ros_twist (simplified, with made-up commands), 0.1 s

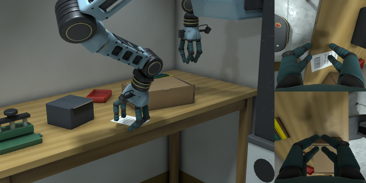R 533 -269 950, 3 -1 -100, -98 21 -3, 5, tips 19 -10 131, 19 11 131, -19 10 131, -19 -11 131. L 387 145 825, 37 12 -92, 87 29 39, 44, tips 18 31 131, 19 -29 131, -19 -31 132, -19 29 131. Base. Camera -599 816 1274, 78 -56 -28, -59 -81 -2

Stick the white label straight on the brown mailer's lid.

right_twist: {linear: {x: 0.000, y: 0.000, z: 0.000}, angular: {x: 0.00, y: 0.00, z: 0.00}}
right_gripper: {position: 0.005}
right_thumb: {thumb_x: 0.000, thumb_y: 0.000, thumb_z: 0.000}
right_index: {index_x: 0.000, index_y: 0.000, index_z: 0.000}
right_middle: {middle_x: 0.000, middle_y: 0.000, middle_z: 0.000}
right_ring: {ring_x: 0.000, ring_y: 0.000, ring_z: 0.000}
left_twist: {linear: {x: -0.002, y: 0.005, z: 0.000}, angular: {x: 0.00, y: 0.00, z: 0.00}}
left_gripper: {position: 0.044}
left_thumb: {thumb_x: 0.000, thumb_y: 0.000, thumb_z: 0.000}
left_index: {index_x: 0.000, index_y: 0.000, index_z: 0.000}
left_middle: {middle_x: 0.000, middle_y: 0.000, middle_z: 0.000}
left_ring: {ring_x: 0.000, ring_y: 0.000, ring_z: 0.000}
cmd_vel: {linear: {x: 0.000, y: 0.000}, angular: {z: 0.00}}
